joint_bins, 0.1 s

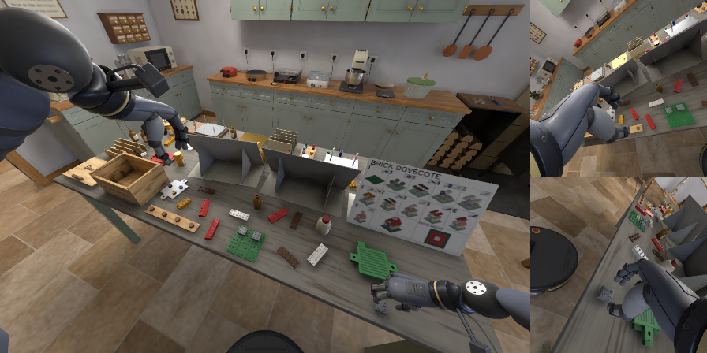R joints 66 96 -119 113 131 -24 -95, 265 -376 59, 0 0 -100, 42 91 0, 44, tips 14 17 124, 24 76 125, 6 76 125, -10 40 66, -22 39 59. L joints 93 55 -55 123 80 -101 54, 460 203 482, 0 0 -100, -99 15 0, 43, tips 15 -18 125, 24 -76 125, 6 -76 126, -10 -40 67, -21 -39 59. Torso joints 793. Base. Head 0 43. Camera 133 0 710, 73 0 -68, 0 -100 0

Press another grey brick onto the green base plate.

128 128 128 128 127 128 129 116 128 128 128 128 128 128 128 128 128 128 128 128 128 128 128 128 128 128 128 128 128 128 115 128 128 128 128 128 128 128 128 128 128 128 128 128 128 128 128 128 128 128 128 128
